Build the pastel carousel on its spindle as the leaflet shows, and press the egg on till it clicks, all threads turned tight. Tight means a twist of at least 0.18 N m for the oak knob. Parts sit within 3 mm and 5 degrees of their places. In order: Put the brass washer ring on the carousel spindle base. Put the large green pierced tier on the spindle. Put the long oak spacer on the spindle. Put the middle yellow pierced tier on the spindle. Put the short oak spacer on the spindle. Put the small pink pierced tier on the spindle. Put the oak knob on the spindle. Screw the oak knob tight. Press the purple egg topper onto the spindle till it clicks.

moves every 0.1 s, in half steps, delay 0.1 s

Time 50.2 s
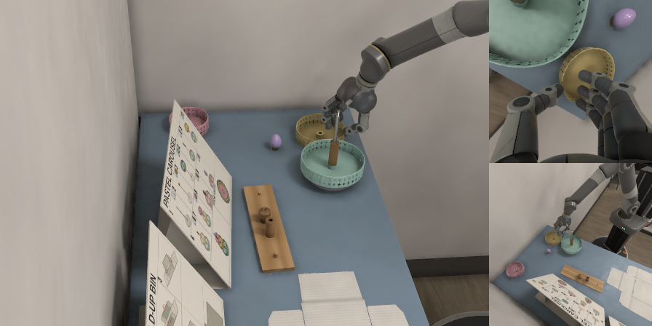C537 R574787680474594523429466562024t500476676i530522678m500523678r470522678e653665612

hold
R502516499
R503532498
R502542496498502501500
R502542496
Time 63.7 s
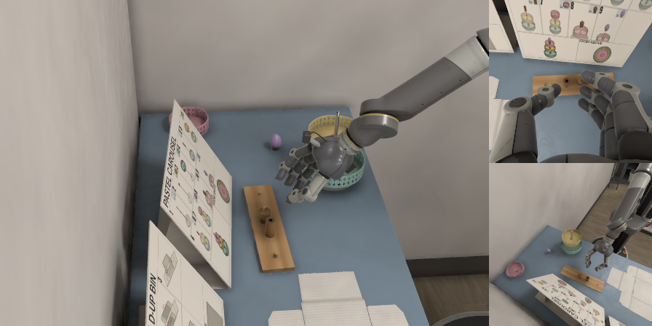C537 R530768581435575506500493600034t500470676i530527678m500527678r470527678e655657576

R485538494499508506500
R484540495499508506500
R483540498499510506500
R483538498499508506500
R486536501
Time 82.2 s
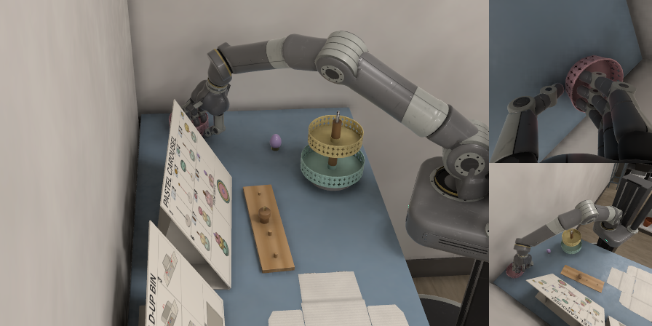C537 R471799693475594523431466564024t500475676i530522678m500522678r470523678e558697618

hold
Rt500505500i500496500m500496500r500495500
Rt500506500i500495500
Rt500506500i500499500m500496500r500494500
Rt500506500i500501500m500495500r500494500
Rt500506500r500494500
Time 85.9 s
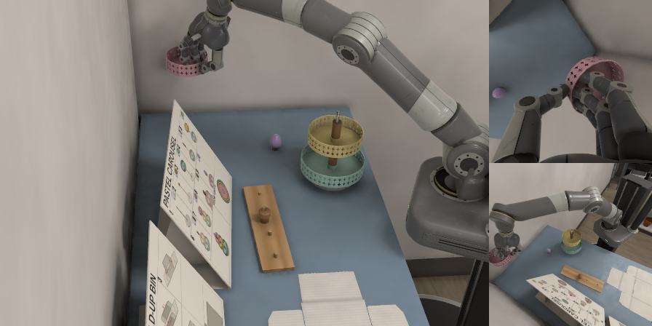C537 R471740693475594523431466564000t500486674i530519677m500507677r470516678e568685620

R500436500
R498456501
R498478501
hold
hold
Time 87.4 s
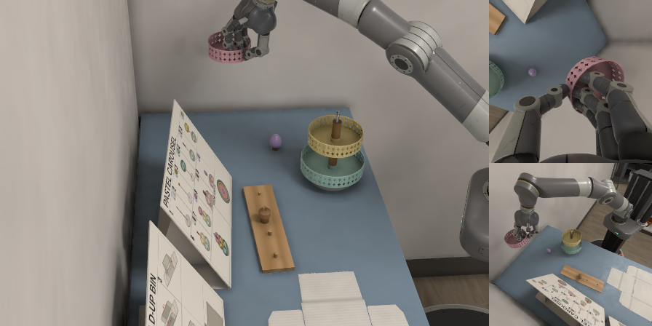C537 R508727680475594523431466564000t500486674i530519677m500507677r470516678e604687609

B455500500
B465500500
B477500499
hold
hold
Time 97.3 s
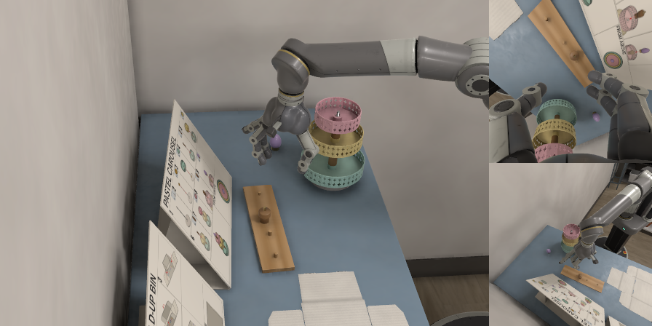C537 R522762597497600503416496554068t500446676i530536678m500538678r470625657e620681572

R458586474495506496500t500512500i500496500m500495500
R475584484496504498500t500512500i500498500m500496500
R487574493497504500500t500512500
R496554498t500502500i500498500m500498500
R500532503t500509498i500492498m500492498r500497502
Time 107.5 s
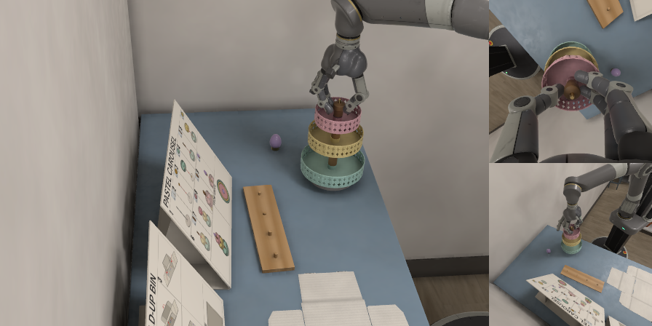C537 R565745643500600500430499571026t500477676i530516676m500526679r470595676e644663584

R500502500499602498500i500501501
R501502502499602498500
R501502502500604500500e481512475
R503502500500602500500
R503502500500602500500t500504499
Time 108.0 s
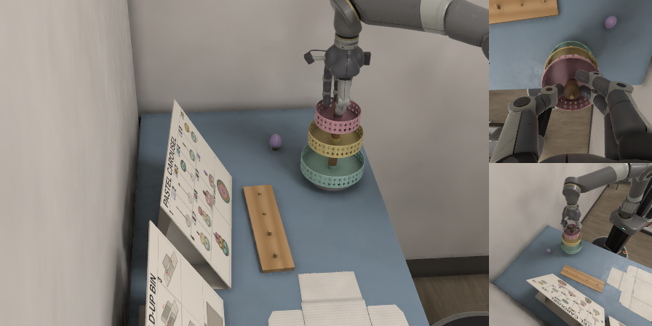C537 R564745644500600500521500598026t500476676i530517677m500526678r470595676e638666579

R501502502500602500500i500501500
R503502500500602500500m500491498r500501500
R503502500500602500500r500502499
R501502502500602500500e466526468
R501502502499602498500
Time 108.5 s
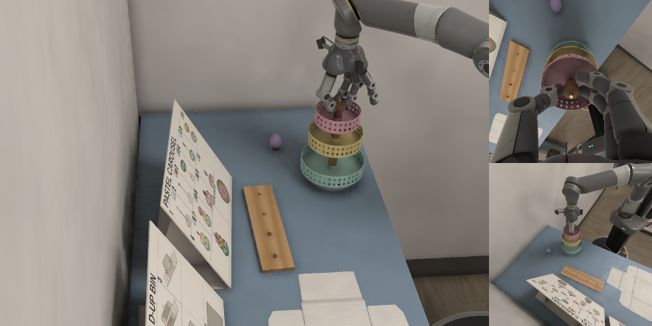C537 R564745644499600500593500536026t500475676i530518677m500525678r470596676e632670571

R501504502499602498500
R503504500500602500500
R503502500500602500500
R503502500500602500500
R503504500499602498500
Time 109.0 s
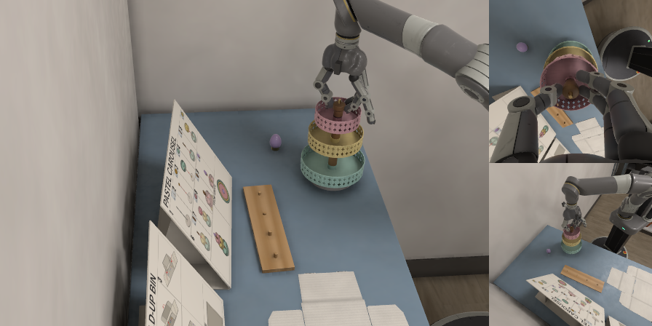C537 R565745644499600500581501442027t500475677i530518677m500524678r470597675e622680563

R503502500499602498500t500506498r500501499
R503502500500588500500t500504499m500495499r500501500
R503504500500548500500t500501500m500499500r500501500
Rt500499500i500501500m500501500r500499500
R503502500499498498500t500497500i500503500m500503500
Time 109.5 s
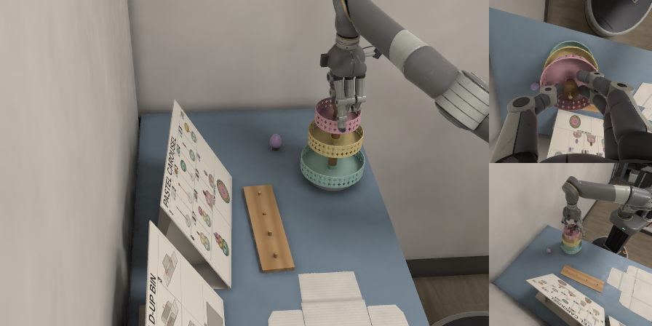C537 R565745644499600501523501403028t500474677i530518677m500525679r470598675e615689560

R502502499499494498500t500496500i500504500m500503500r500499500
R499500498500494500500t500494499i500508500m500505499r500504498
R499500498500494500500i500508501m500503500r500513493
Ri500507501r500516491
Rt500499500r500520488
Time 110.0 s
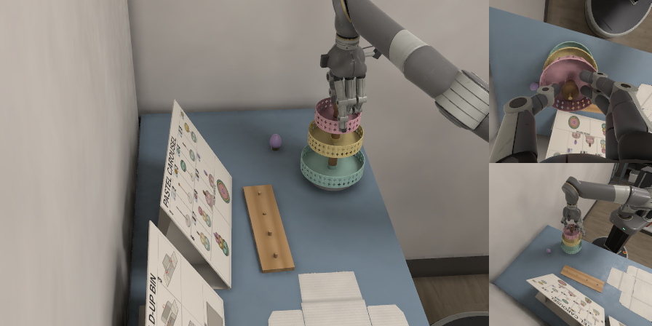C537 R565746644500600500528500404038t500468676i530526677m500530678r470603671e615688560

Rr500516489
Rt500501500r500511491
R500500500500486500500i500501500
R500500500500448500500r500505496
R501498502500414500500r500505496
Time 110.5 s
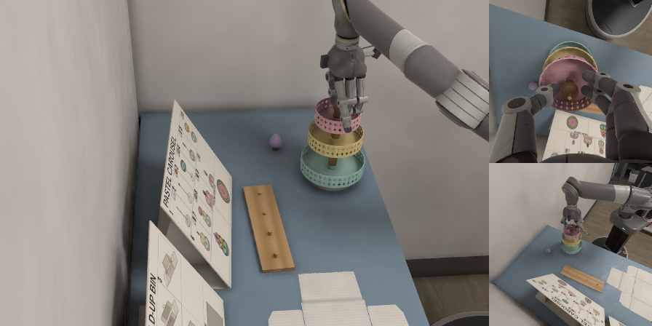C537 R565746644500600500537500407039t500468676i530529678m500530679r470619662e617686561

R501498502500400500500
R500500500500398500500r500504496
R499500498500400500500r500502498
R500498500501400502500
R500498500501400502500
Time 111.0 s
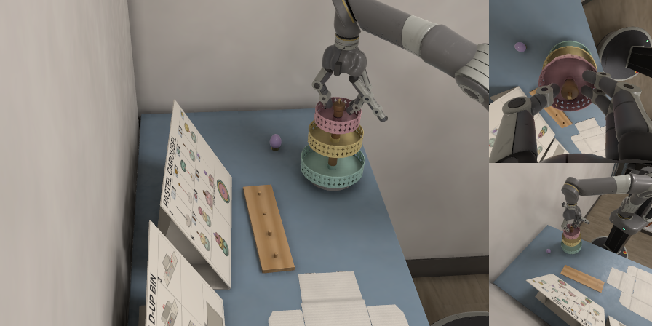C537 R565746644500600500597500477039t500468676i530529678m500530679r470624657e628674568

R500500500500400500500
R500500500500400500500
R500498500500400500500
R502498499500400500500
R500500500500400500500e519486521
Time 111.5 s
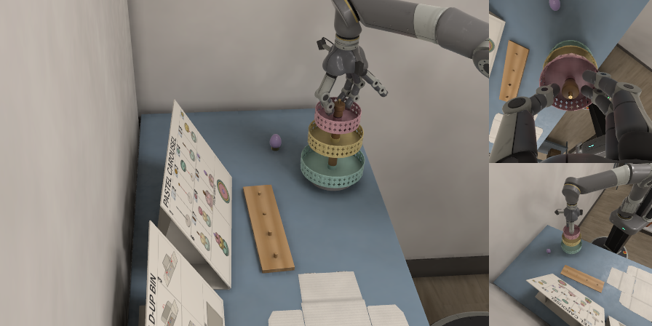C537 R565746644500600500573500569039t500468676i530529678m500530679r470625657e637667577

R500500500500400500500
R500500500500400500500
R503498500500400500500
R500500500500412500500
R500500500500452500500
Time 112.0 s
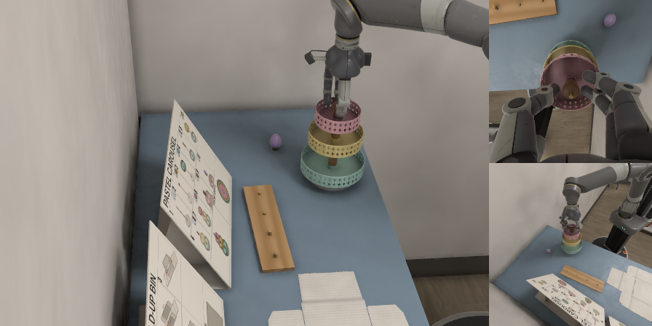C537 R565746644500600500485500599039t500468676i530529678m500530679r470625657e641664583

hold
hold
R499498498500480500500
R497498500500458500500
R498498501500452500500
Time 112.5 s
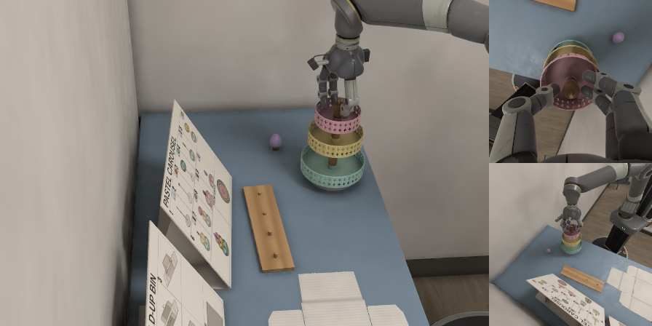C537 R565746644500600501461500592039t500468676i530529678m500530679r470625657e642663584

R500498500500448500500
R500500500500430500500
R500500500500412500500
R501500502500404500500
R500500500500402500500
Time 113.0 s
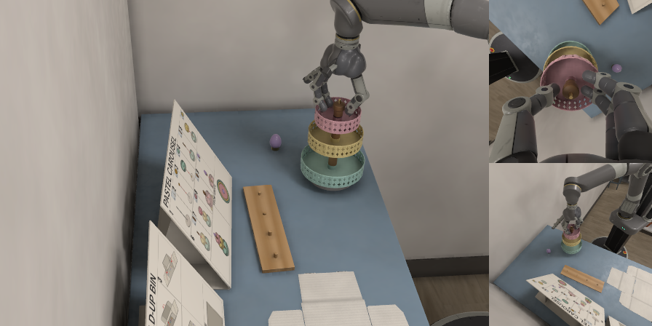C537 R565745644500600500412500547039t500468676i530529678m500530679r470625657e645662588

R500500500500402500500e503500510
R498500501500402500500
R500500500500402500500
R501498502502402499500
R501500502502402499500
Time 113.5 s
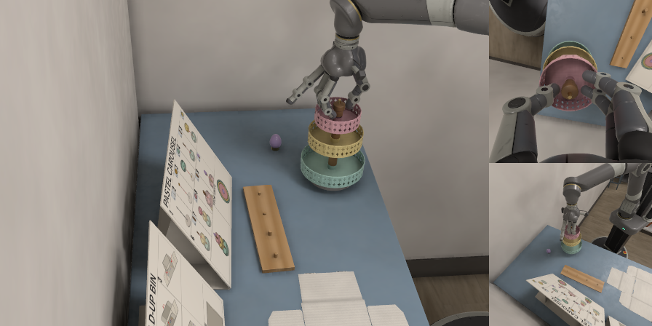C537 R565745644500600500411500455039t500468676i530529678m500530679r470625657e647662591

R500500500500410500500t500505500i500496500m500495499
R500500500500446500500i500495500m500494499
Rt500505500m500494500
R499500498499502498500t500505500i500495500m500495500
R500500500499514498500t500505500i500495500m500495500
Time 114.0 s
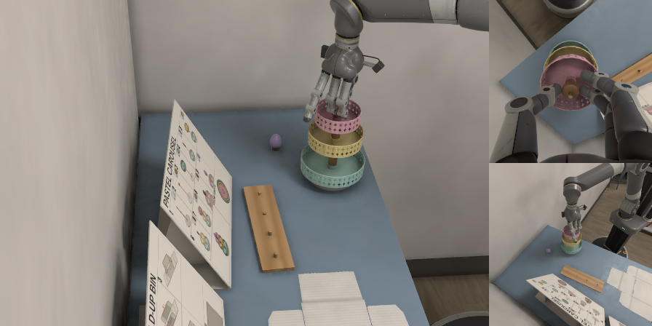C537 R565745644500600500446500416029t500472676i530525678m500525678r470625657e648662593

R500500500500548500500t500509497i500494498m500494498r500497502
R500500500500582500500t500518493i500488496m500486495r500493506
R500500500500598500500t500522490i500487494m500482493r500493506
R499500498500602500500t500518493i500491497m500484494r500492506
R499500498501600502500t500518493m500482494r500492506
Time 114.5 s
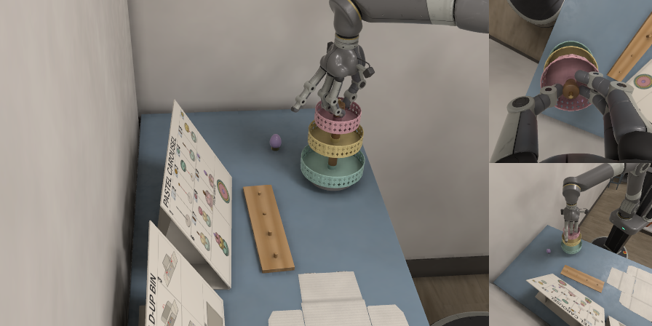C537 R565746644500600500406500466025t500476675i530511673m500524678r470619662e646662591

R499498498500600500500t500517494m500483494r500492506e489504479
R499498498500600500500t500516495i500500501m500483495r500492505
R497498500500600500500t500514495i500501501m500484495r500492505
R497500500500600500500i500502501r500492505
R497500500500600500500t500512496i500503501m500487496r500492505
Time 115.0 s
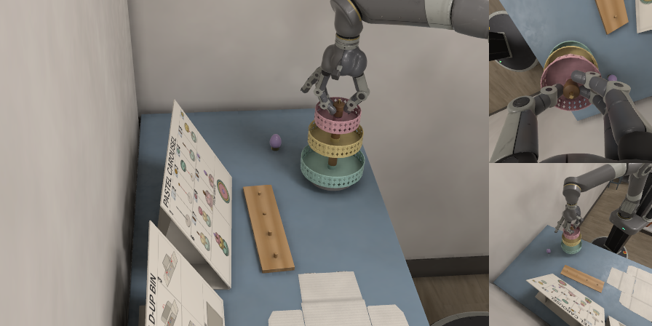C537 R565746644500600500419500558025t500476675i530510674m500525678r470606670e643663586

R497500500500600500500t500511496i500503501r500492504
R498500501500600500500i500503501
R498500501500600500500t500510497
R498500501500600500500r500496501e481510475
R498500501500600500500r500497501
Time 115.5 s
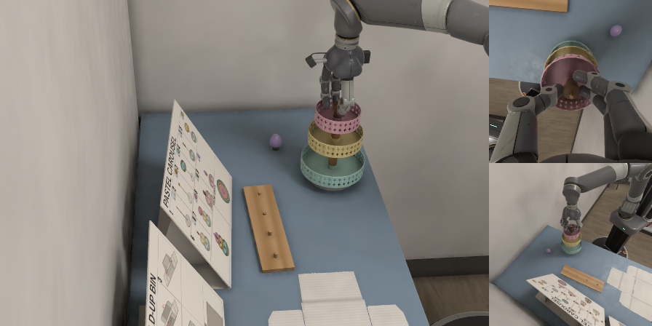C537 R565746644500600500503500600026t500476676i530513675m500525678r470597675e639665580

R498500501500600500500
R500500500500600500500
R500500500500600500500
R501500502500600500500
R501500502500600500500e470524470
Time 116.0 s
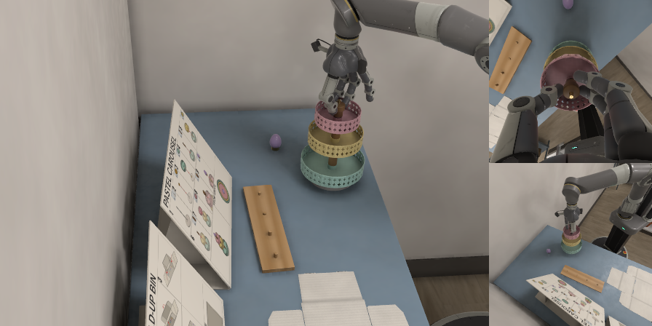C537 R564746644500600500584500554026t500476676i530513675m500525678r470595676e634669574

R501500502500600500500
R500500500500600500500
R502500499500600500500
R502500499500600500500
R502500499500600500500
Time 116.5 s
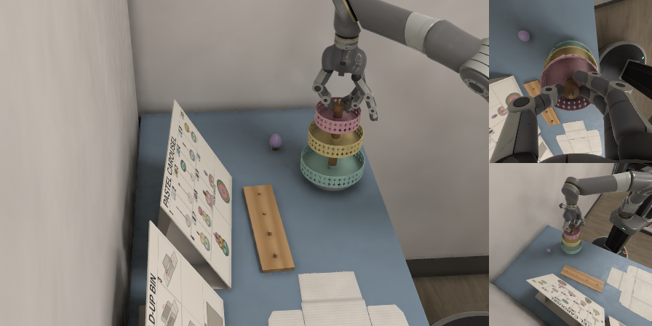C537 R564746644500600500592500460026t500476676i530513675m500525678r470595676e624677565

R502500499500598500500
R502500499500598500500
R502500499498592501500t500510497i500501501m500488497
R502500499498556501500
R499500498499518498500
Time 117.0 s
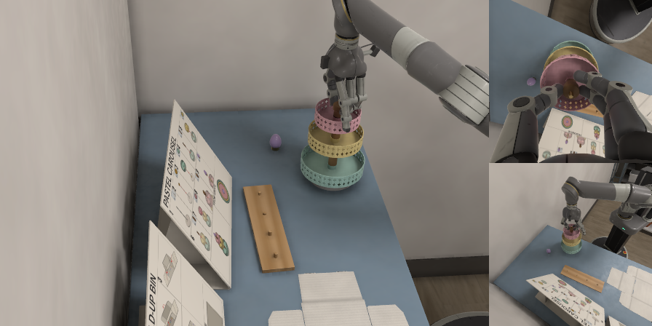C537 R564746644499600500526501403026t500476676i530514676m500525678r470595676e616688560

Rt500509497i500501500m500489497
Rm500490497
Rt500506498m500493498
Rt500502499m500498499
R500500497500496500500t500499500m500501500
R500500497500494500500t500498500i500502500m500502500
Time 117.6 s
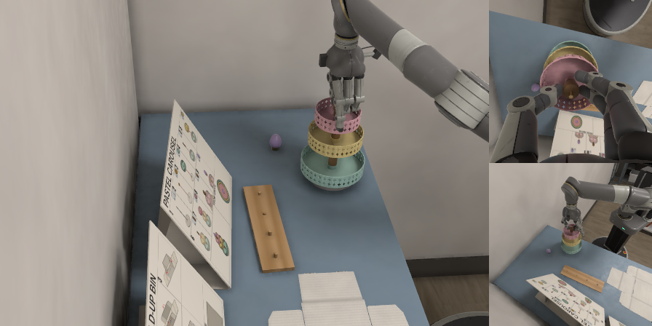C537 R564746644500600500523500403028t500474676i530515676m500525679r470595676e615688560

R500500500500488500500t500497500i500504500m500503500
R500500500500456500500t500496500i500505500m500505500
R500500500500422500500t500494500i500510502r500514493
R503500500500406500500t500496500i500510502m500502500r500517491
R501500502500400500500i500508502r500521488
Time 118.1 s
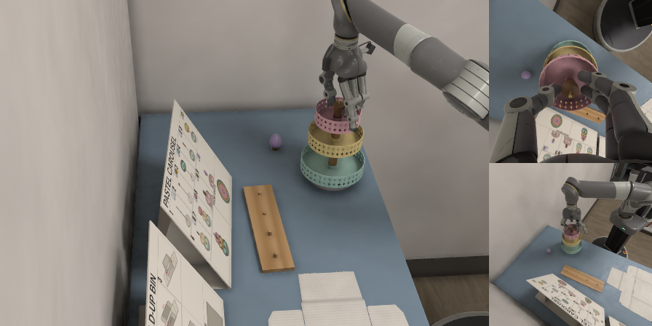C537 R565746644500600500569500427039t500468676i530524677m500530679r470605671e621681563

R500498500500400500500i500505501r500518488
R500498500500400500500t500500499r500513490
R500498500501400502500
R499500498500400503500r500504496
R500500500500400500500r500504496
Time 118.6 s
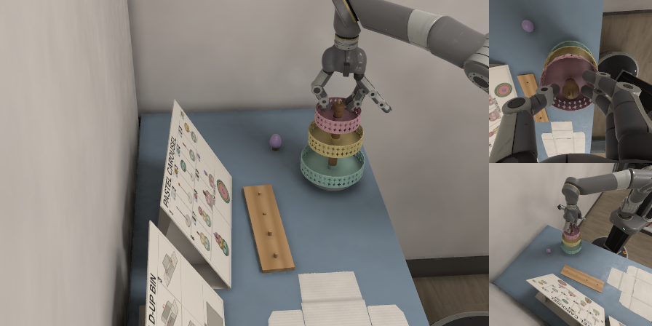C537 R564746644500600500599500517039t500468676i530529678m500530679r470621660e631671571

R500500500500400500500r500504496
R500498500500400500500e523484523
R500498500500400500500
R500500500500400500500
R500500500500400500500
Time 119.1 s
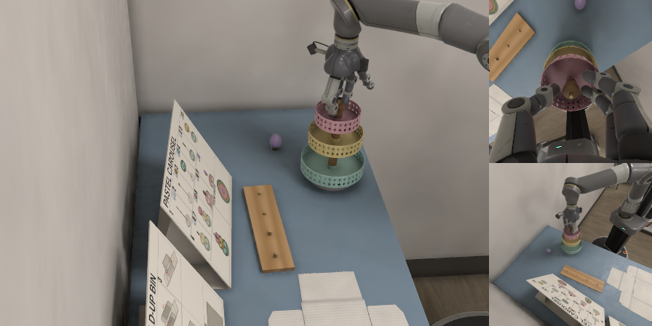C537 R564746644500600500540500591039t500468675i530529678m500530679r470621660e638666579

R502498499500400500500
R502500499500402500500
R500500500500402500500
R501500502500400500500
R500500500500400500500
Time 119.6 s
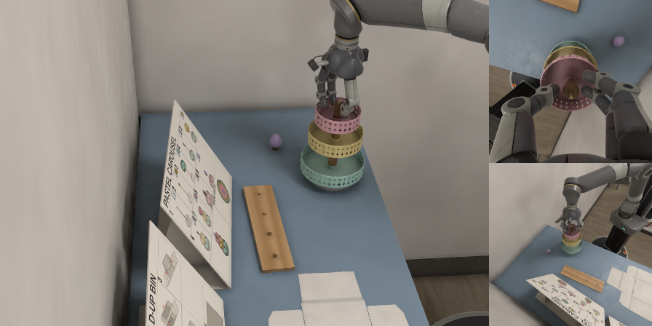C537 R564746644500600501447500585039t500468675i530529678m500530679r470621660e643663585

R500500500500400500500
R500500500500400500500
R500500500499400498500e506498511
R501498502500398500500
R500500500500398500500
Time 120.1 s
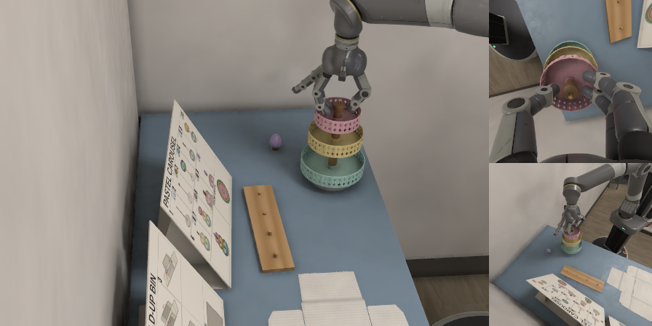C537 R564746644500600500400500503039t500468675i530529678m500530679r470621660e646662589

R501500502500400500500
R500500500500400500500
R500500500500400500500
R500500500500408500500t500503501i500495500m500495500r500504496
R500500500500444500500t500509501m500494500
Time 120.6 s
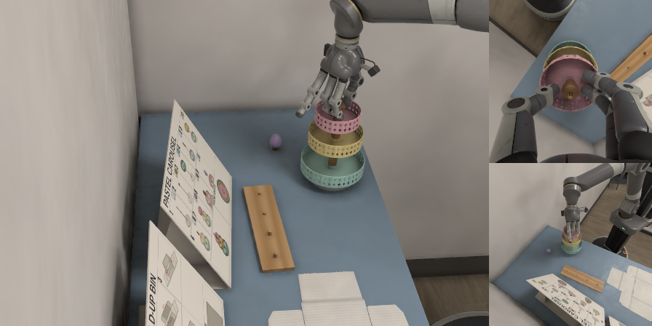C537 R565746644500600500440500420038t500468676i530529678m500529679r470621660e648662593

Rt500506501i500495500m500494500
R500498500500502500500t500506500i500495500m500494500r500504496
R500498500500514500500t500504498i500497499m500496498
R500500500500548500500t500513495i500491497m500489496r500501499
R500500500500584500500t500520491i500486494m500483493r500497503
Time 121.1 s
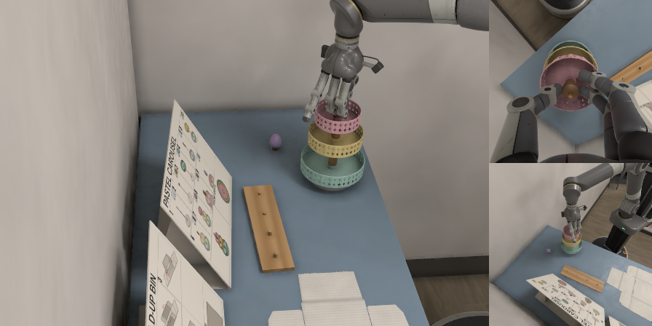C537 R565746644500600500433500426027t500474676i530521677m500524678r470620661e648662593

R499500498500598500500t500518493i500489496m500484495r500494505e488504481
R499500498500600500500t500518494i500492498m500483495r500493505
R499498498500600500500t500517494i500498500r500493505
R499498498500602500500t500516494r500494504
R499500498500600500500t500514495i500501501m500485495r500494504
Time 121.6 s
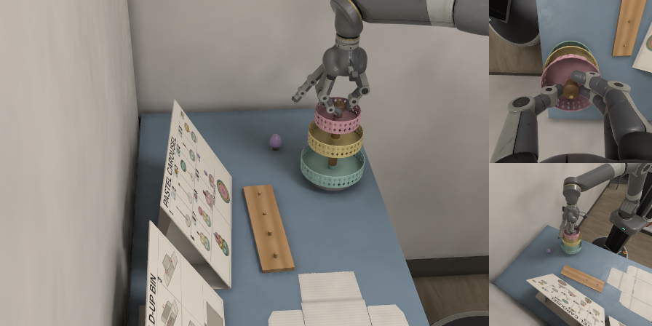C537 R565746644500600500401500514025t500476675i530509673m500525678r470611668e646662589

R497500500500600500500t500512496i500503501m500486496r500494504
R497500500500600500500t500511496i500504501m500487496r500495503
R497500500500600500500t500510496
R497500500500600500500t500510497i500503501m500488496r500498501e481508479
R497500500500600500500r500498501
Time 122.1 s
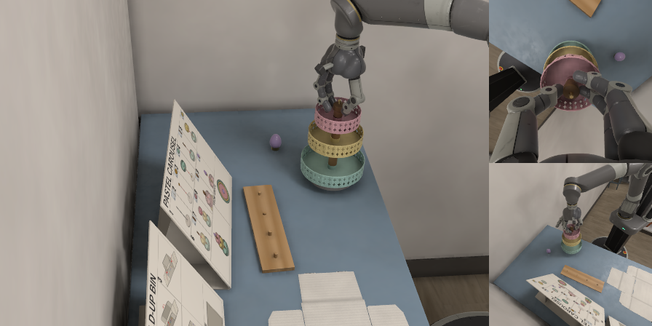C537 R565746644500600500456500590026t500476675i530513675m500525678r470604672e642664584

R497500500500600500500t500511496i500500501m500487496r500497501
R498500501500600500500
R498500501500600500500t500512496i500498500m500486496r500497501
R498500501500600500500r500496502
R500500503500600500500t500511496i500500499r500495502e475514474
